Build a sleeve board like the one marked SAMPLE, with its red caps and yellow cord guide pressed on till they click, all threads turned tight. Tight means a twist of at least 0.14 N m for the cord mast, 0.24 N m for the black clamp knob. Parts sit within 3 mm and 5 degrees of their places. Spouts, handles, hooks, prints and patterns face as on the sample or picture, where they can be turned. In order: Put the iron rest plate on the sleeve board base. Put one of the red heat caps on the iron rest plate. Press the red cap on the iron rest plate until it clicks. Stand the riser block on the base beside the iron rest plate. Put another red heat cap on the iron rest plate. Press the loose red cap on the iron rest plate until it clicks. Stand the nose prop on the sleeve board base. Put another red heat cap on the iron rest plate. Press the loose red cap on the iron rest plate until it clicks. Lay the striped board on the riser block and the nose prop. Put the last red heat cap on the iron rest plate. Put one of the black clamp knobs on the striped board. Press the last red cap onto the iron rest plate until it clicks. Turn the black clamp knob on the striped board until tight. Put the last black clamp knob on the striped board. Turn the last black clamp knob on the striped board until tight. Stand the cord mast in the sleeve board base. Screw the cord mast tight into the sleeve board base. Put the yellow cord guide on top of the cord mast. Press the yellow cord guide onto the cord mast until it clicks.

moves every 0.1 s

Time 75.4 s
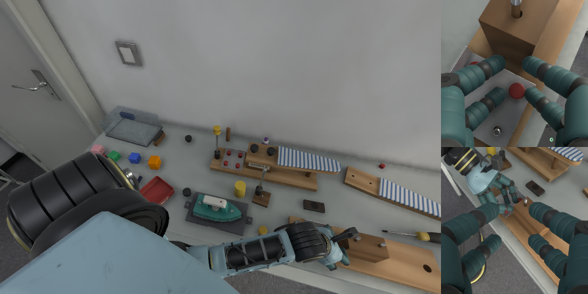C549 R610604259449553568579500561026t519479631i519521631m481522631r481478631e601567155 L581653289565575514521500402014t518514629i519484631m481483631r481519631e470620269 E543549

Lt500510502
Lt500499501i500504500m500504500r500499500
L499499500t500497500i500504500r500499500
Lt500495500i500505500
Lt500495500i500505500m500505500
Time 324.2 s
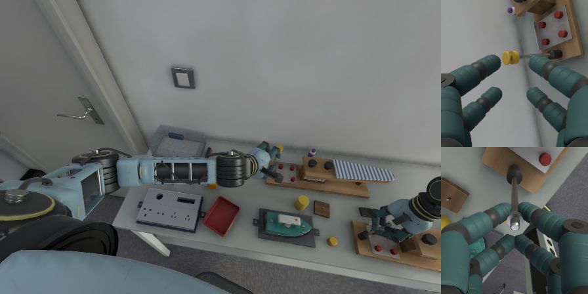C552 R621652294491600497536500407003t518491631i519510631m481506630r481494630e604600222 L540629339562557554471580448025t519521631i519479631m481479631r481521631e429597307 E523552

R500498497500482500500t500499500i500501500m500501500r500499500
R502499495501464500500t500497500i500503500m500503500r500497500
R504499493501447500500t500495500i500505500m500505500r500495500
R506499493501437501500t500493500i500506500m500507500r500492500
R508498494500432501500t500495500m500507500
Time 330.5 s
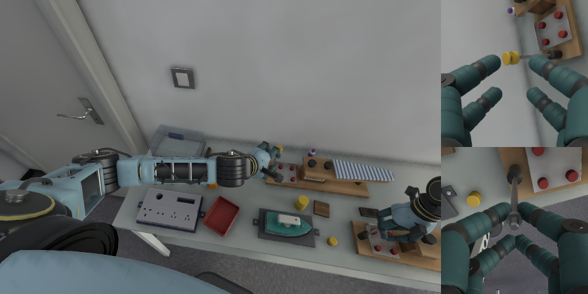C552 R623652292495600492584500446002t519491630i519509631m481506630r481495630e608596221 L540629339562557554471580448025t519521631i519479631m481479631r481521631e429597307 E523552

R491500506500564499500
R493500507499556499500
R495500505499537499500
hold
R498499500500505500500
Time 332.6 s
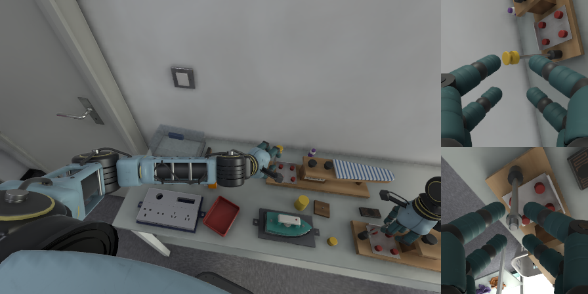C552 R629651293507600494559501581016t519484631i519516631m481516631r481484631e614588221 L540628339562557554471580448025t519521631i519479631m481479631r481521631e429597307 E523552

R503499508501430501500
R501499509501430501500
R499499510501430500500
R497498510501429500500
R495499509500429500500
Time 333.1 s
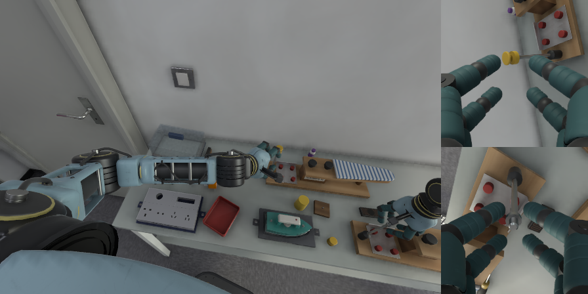C552 R630651298508600503458500591016t519484631i519516631m481516631r481484631e616585220 L540628339562557554471580448025t519521631i519479631m481479631r481521631e429597307 E523552

R493499508500429500500
R491499506500430501500
R490499504500430501500
R489498502501430501500
R489499500501430501500e503493502
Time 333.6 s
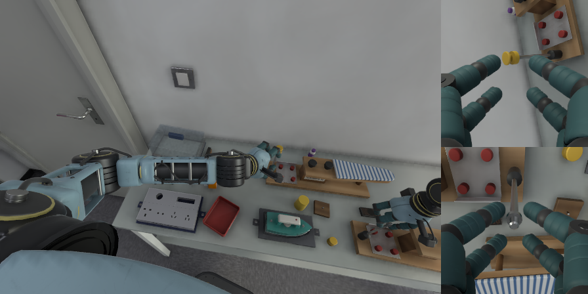C552 R626651300502600508402500518016t519484631i519516631m481516631r481484631e617582220 L540628339562557554471580448025t519521631i519479631m481479631r481521631e429597307 E523552

R488499498501430501500e503492502
R489499496500431500500
R490499495500435500500
R493499495500444500500
R495499496500463501500
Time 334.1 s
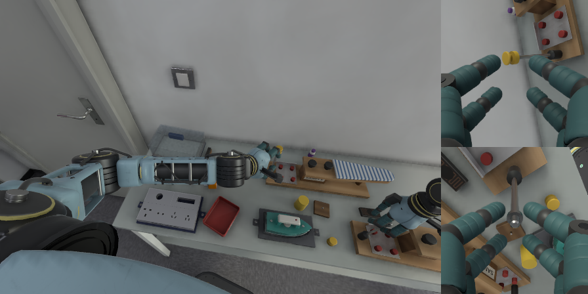C552 R622652299494600506431500427016t519484631i519516631m481516631r481484631e618580221 L540629339562557554471580448025t519521631i519479631m481479631r481521631e429597307 E523552

R497499497500482500500
hold
R499499499500499500500
hold
hold
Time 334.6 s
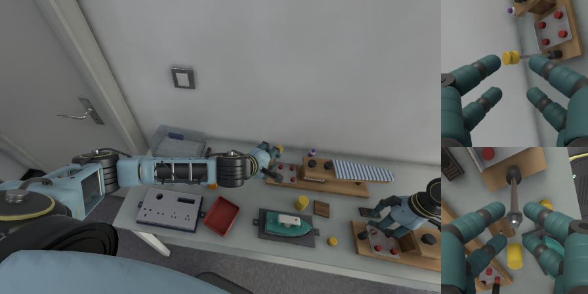C552 R621652298493600505444500417016t519484631i519516631m481516631r481484631e618580221 L540629339562557554471580448025t519521631i519479631m481479631r481521631e429597307 E523552

R499499499t500506500i500495500m500495500r500505500
R499500498501500499500
Rt500506500r500505500
Rt500506500i500495500m500495500r500505500
Rt500501499i500495500m500495500r500505500
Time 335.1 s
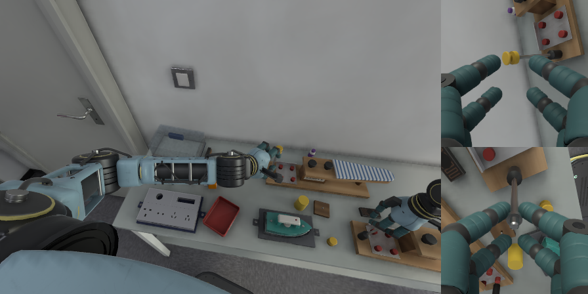C552 R622652298493600505444501417005t519490632i519511631m481510631r481490631e618580220 L540629339562557554471580448025t519521631i519479631m481479631r481521631e429597307 E523552

R499499500500503500500i500495500r500505500
R500499501500518500500i500500499m500495500r500505500
R503499503500536500500t500505499i500496498m500497499r500503499
R505500505500553500500t500509497i500490496m500492496r500508496
R507499504500563500500t500513495i500484493m500487492r500514492
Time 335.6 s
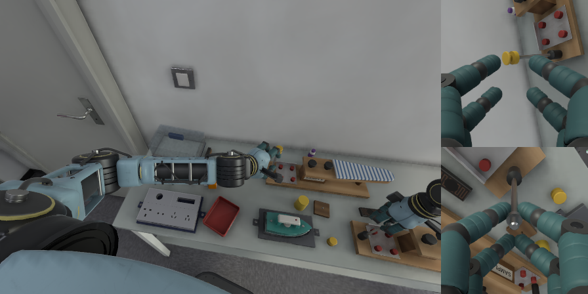C552 R623652299495600507419500441004t519490631i519510631m481507631r481494631e618581220 L540629339562557554471580448025t519521631i519479631m481479631r481521631e429597307 E523552

R508499503500568499500i500483492m500486492r500514492
R509499500500570499500t500512495i500483492
R509499498500571499500
R509499496500571499500
R508499494500571499500
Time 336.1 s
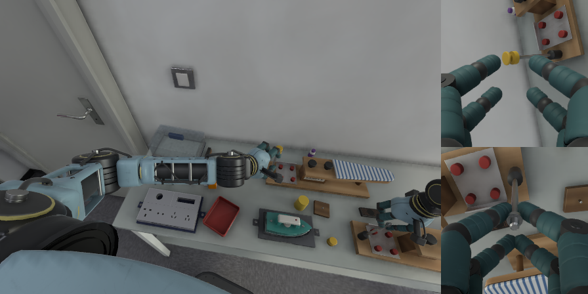C552 R628652299505600507413501550002t518491631i519510631m481506630r481495630e617583220 L540629339562557554471580448025t519521631i519479631m481479631r481521631e429597307 E523552

R506499493500570499500e498504504
R505499491500570499500
R503499490500570500500
R501499489500571500500
R498499489499571500500
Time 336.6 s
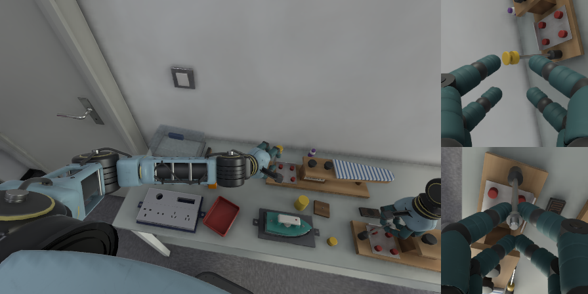C552 R630652295509600499501501600002t518491631i519510631m481506630r481495630e615585220 L540629339562557554471580448025t519521631i519479631m481479631r481521631e429597307 E523552

R496499489499571499500
R494500490499570499500
R492500491500570499500
R491499492500570499500
R489499494500571499500
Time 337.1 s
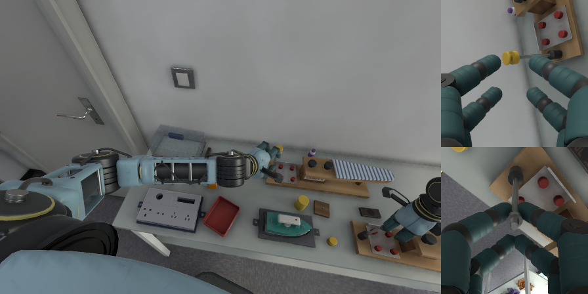C552 R628652292503600492588501548002t518491631i519510631m481506630r481495630e613590220 L540629339562557554471580448025t519521631i519479631m481479631r481521631e429597307 E523552

R489500496499571499500
R488500498499571499500e492511503
R488500500499570499500
R489500503500570499500
R490500504500569500500
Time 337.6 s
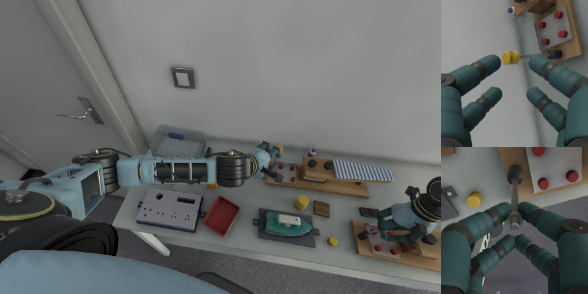C552 R623652291495600492589501455002t518491631i519510631m481506630r481495630e609595221 L540628339562557554471580448025t519521631i519479631m481479631r481521631e429597307 E523552

R491500505500564500500
R493500506499556500500
R495500504499537499500
hold
hold
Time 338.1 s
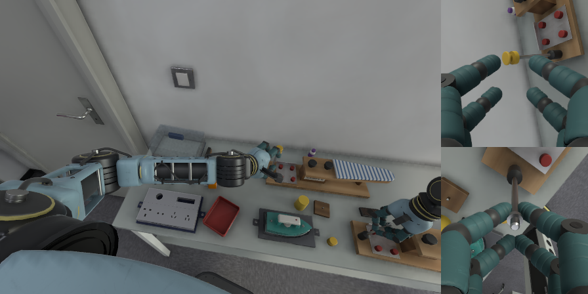C552 R621652294492600497536500407002t518491631i519510631m481506630r481495630e604599221 L540628339562557554471580448025t519521631i519479631m481479631r481521631e429597307 E523552

hold
R498500499500500500500
hold
hold
R499499499t500508496i499487494m500490495r500510495
R499498498500496500500t500503499i500495498m500496498r500503498
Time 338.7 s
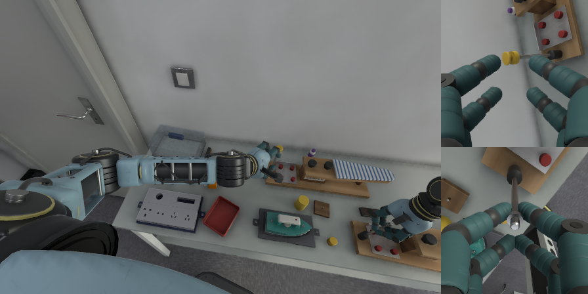C552 R621652294492600497536500407002t518491631i519510631m481506630r481495630e604599222 L540628339562557554471580448025t519521631i519479631m481479631r481521631e429597307 E523552

R500498496500481500500t500499500i500501500m500501500r500499500
R501499494500464500500t500497500i500503500m500503500r500497500
R503499493501447501500t500495500i500505500m500505500r500495500
R506499493501437501500t500493499i500507499m500507500r500492500
R508498494500431501500t500495500i500505500m500507501e514483500
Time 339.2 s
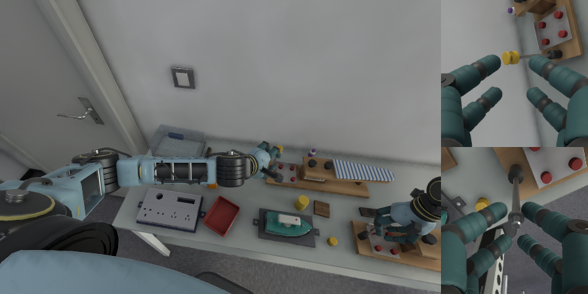C552 R623651292495600493585501448015t518485631i519515631m481512630r481488630e608596221 L540628339562557554471580448025t519521631i519479631m481479631r481521631e429597307 E523552

R510499495500430500500t500498500i500502500r500495501
R510499498500430501500
R510499500500430501500
R509499502500430501500m500501500r500499500
R509499504501430501500
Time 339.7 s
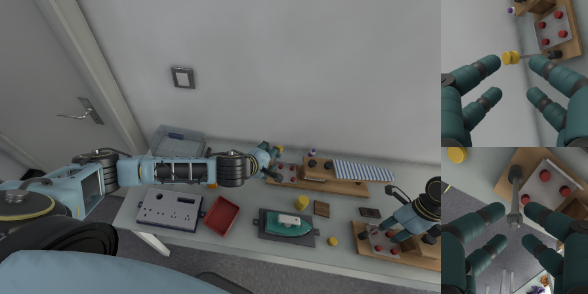C552 R628652292504600491587501549016t518484631i519516631m481515631r481485631e612590221 L540628339562557554471580448025t519521631i519479631m481479631r481521631e429597307 E523552

R507499506501429501500
R506499507501429501500
R503499509500429501500
R501499509500430500500
R499499510500430500500
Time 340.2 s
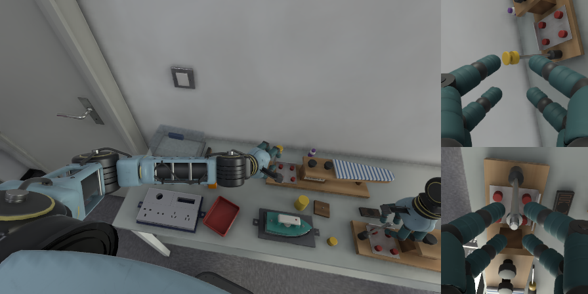C552 R630652295509600498510501600016t518484631i519516631m481516631r481484631e615586221 L540628339562557554471580448025t519521631i519479631m481479631r481521631e429597307 E523552

R497499510501430501500
R495499509500430501500
R493499507501430501500
R491499506501430501500e504491500
R490499504501429500500
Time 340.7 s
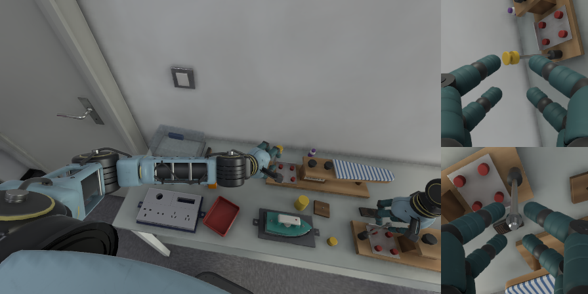C552 R628652300505600507412501548016t518484631i519516631m481516631r481484631e616583220 L540629339562557554471580448025t519521631i519479631m481479631r481521631e429597307 E523552

R489498503500429500500
R488499500500429500500
R488499499500430501500
R489499496500431501500
R491499495501436501500
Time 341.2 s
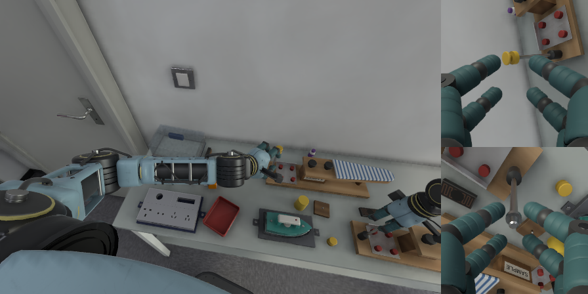C552 R623652300497600508410500456016t518484631i519516631m481516631r481484631e618581220 L540629339562557554471580448025t519521631i519479631m481479631r481521631e429597307 E523552

R493499494501444501500
R495499495501463500500
R497499497500481500500
hold
hold
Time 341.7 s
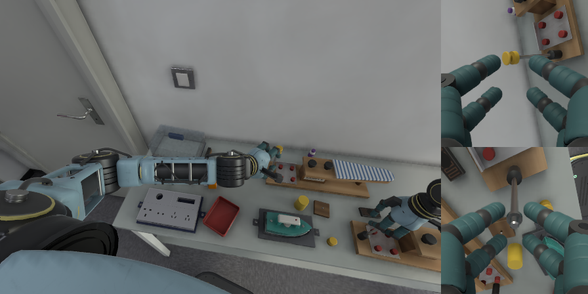C552 R622652298493600505445500417016t518484631i519516631m481516631r481484631e618580220 L540629339562557554471580448025t519521631i519479631m481479631r481521631e429597307 E523552

hold
Rt500505500i500495500m500495500r500505500
hold
Rt500505500i500495500
Rt500506500i500495500m500495500r500505500
Rt500505500i500495500m500495500r500505500
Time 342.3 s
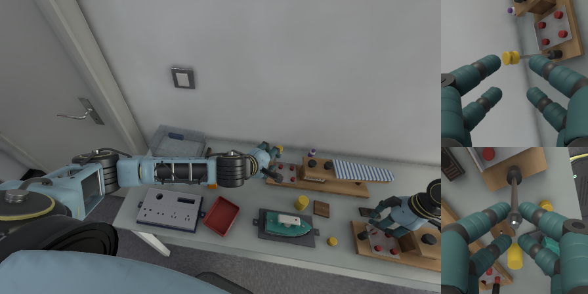C552 R622652298493600505444500417005t518490632i519511631m481510631r481490631e618580220 L540629339562557554471580448025t519521631i519479631m481479631r481521631e429597307 E523552

R499499500500503500500t500501500i500497500m500495500r500505500
R500499501500518500500i500500499m500495500r500505500
R502499503499536499500t500505498i500494498m500497499r500503499
R505499504499553499500t500510496i500488495m500492495r500508495
R507499504500563499500t500514494i500483492m500486492r500514492
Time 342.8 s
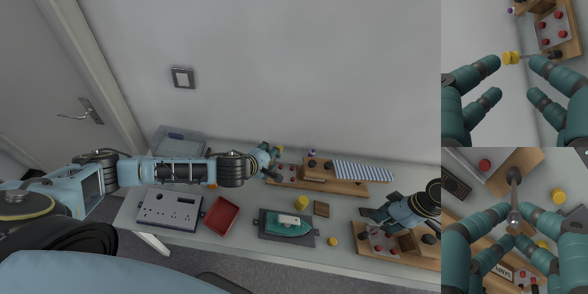C552 R623652299496600507414500449003t518491632i519510631m481506630r481494630e618581221 L540629339562557554471580448025t519521631i519479631m481479631r481521631e429597307 E523552

R508499502500568499500i500483492m500486492r500514492
R509499500500570499500
R509499498500571499500e499503502
R508499496500571499500
R507499494500571499500
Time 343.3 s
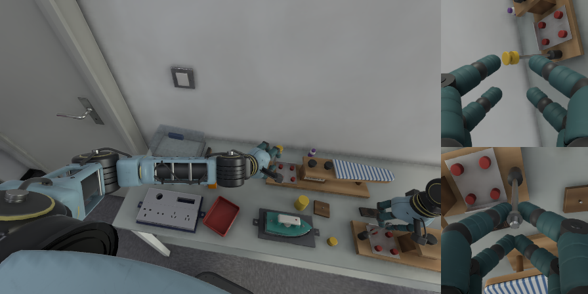C552 R628651299505600507413501550002t518491631i519510631m481506630r481495630e617582220 L540628339562557554471580448025t519521631i519479631m481479631r481521631e429597307 E523552

R506499493500570499500
R504499491500570500500
R502499490500571499500
R501499489500571499500
R498499489499571499500
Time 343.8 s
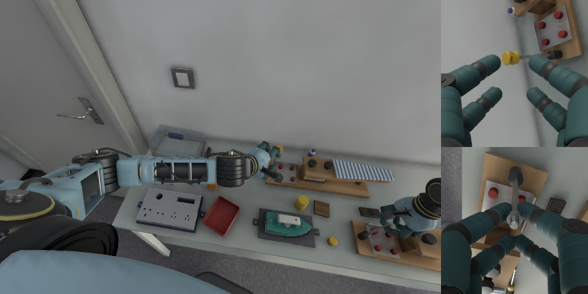C552 R630651296509600500491501600002t518491631i519510631m481506630r481495630e615585220 L540628339562557554471580448025t519521631i519479631m481479631r481521631e429597307 E523552

R496499489500571499500
R494499490500571499500
R492499491500570499500
R491499492500570500500e494508502
R489499494499570500500e493508502
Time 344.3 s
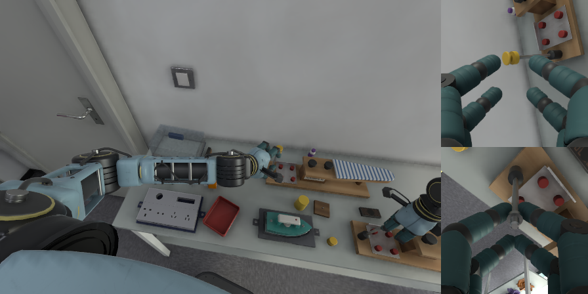C552 R628651292504600493582501557002t518492631i519510631m481506630r481495630e613589220 L540628339562557554471580448025t519521631i519479631m481479631r481521631e429597307 E523552

R488499497499571499500e492510503
R488499499499571499500e491512503
R488500501500571499500
R489500503500570499500
R490500505500569499500
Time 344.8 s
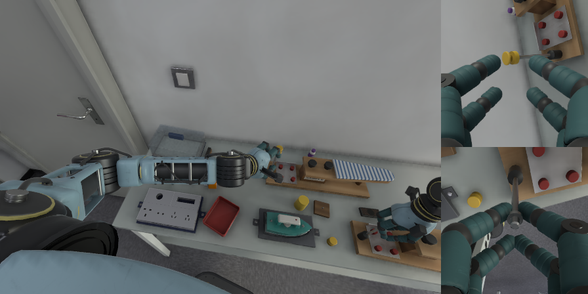C552 R623652292495600493584501446002t518492631i519510631m481506630r481495630e609594221 L540629339562557554471580448025t519521631i519479631m481479631r481521631e429597307 E523552

R491500506499564499500
R493500506499556499500
R496499504499537500500
R497499501500518500500
hold
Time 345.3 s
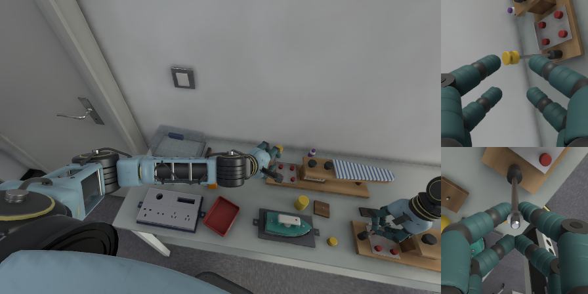C552 R621652294491600497536500407002t518492631i519510631m481506630r481495630e605599222 L540629339562557554471580448025t519521631i519479631m481479631r481521631e429597307 E523552

Rt501508496i499487494m500492496r500508496
R499500499500500500500t501505498i499491496m500496498r500504498
Ri499491496
Rt500506498i499491497
R499499499t500505498i499493497m500496498r500504498
Rt500502499i500498499m500499499r500501499
R499498499500497500500t500499500i500501500m500501500r500499500
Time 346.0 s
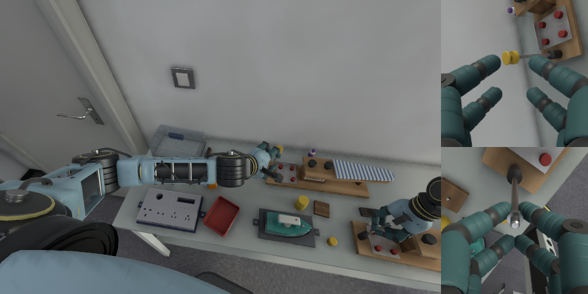C552 R621652294491600497536500407004t519491631i519511631m481507630r481493630e605599221 L540629339562557554471580448025t519521631i519479631m481479631r481521631e429597307 E523552

R500498497500482500500t500497500i500503500m500503500r500497500
R502498494500465500500t500495500i500505500m500505500r500495500
R504499493501447500500t500493499i500506499m500507500r500493500
R506499493501437501500t500495500i500504500m500506501r500493501e514485498
R508499494501432501500t500498500i500501500m500505501e514484499
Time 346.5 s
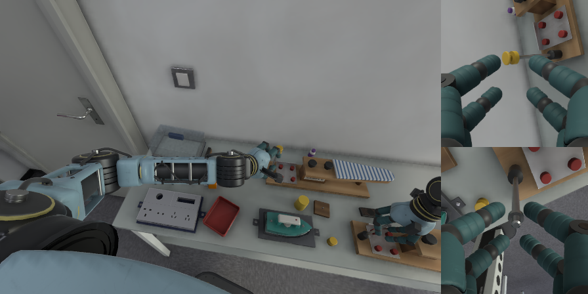C552 R623651292495600493585500448017t519484631i519517631m481514630r481486631e608596221 L540629339562557554471580448025t519521631i519479631m481479631r481521631e429597307 E523552

R509499495500430501500
R510499497500430501500
R510499500500430501500
R509499502501430501500
R508499504501429501500
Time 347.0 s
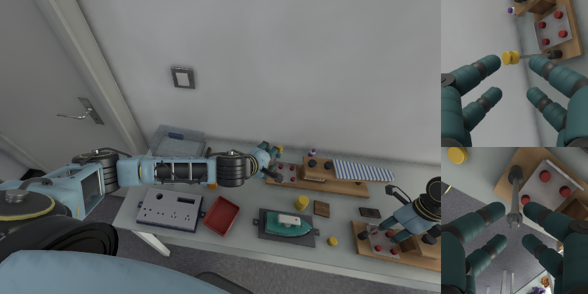C552 R628651292503600492587501549016t519484631i519516631m481516631r481485631e613590221 L540628339562557554471580448025t519521631i519479631m481479631r481521631e429597307 E523552

R507499506501429501500
R505499507500430500500
R503499509500430500500
R501499509500430500500
R499499510501429501500
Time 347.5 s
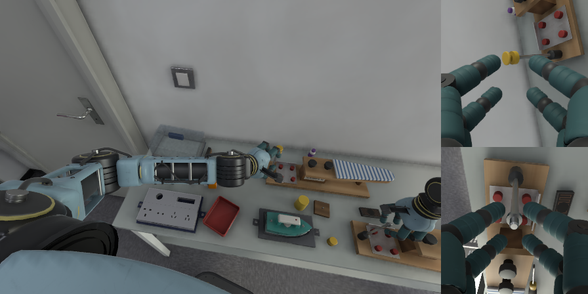C552 R630651296509600499500501600016t519484631i519516631m481516631r481485631e615586221 L540628339562557554471580448025t519521631i519479631m481479631r481521631e429597307 E523552

R497499510501429501500
R495499509501430501500e505491501
R493499508500430501500
R491499506500430501500
R490499504500429500500
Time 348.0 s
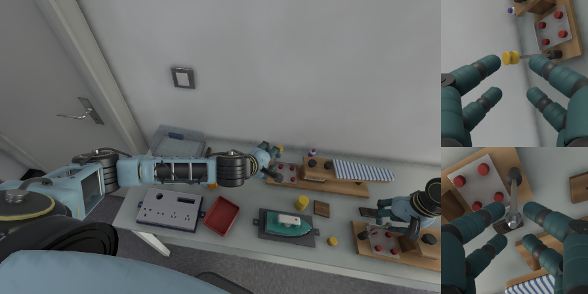C552 R627651300504600506412501548016t519484631i519516631m481516631r481484631e617583221 L540628339562557554471580448025t519521631i519479631m481479631r481521631e429597307 E523552

R489499502501429500500
R489499501501429501500
R489499498500430501500
R489499496500431501500
R490498495501436500500
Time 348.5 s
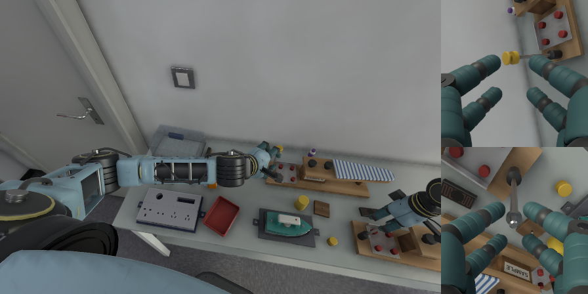C552 R623651299496600507415500447016t519484631i519516631m481516631r481484631e618581221 L540628339562557554471580448025t519521631i519479631m481479631r481521631e429597307 E523552

R492499494501444500500
R495499495500463500500
R497499497500481500500
hold
hold
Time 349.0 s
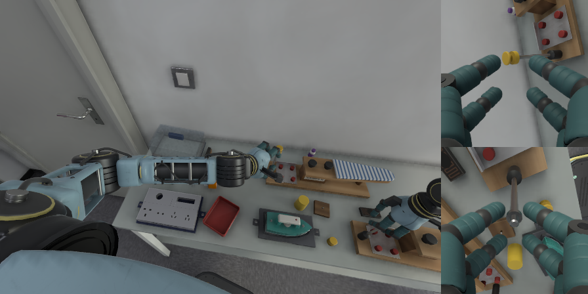C552 R621651298493600505445501417016t519484631i519516631m481516631r481484631e618580220 L540628339562557554471580448025t519521631i519479631m481479631r481521631e429597307 E523552

hold
R499500499t500506500i500494500m500495500r500505500
R499500499500500501500
Rt500506500i500494500m500495500r500505500
Rt500506500i500494500m500495500r500505500
Rt500501500i500499500m500495500r500505500
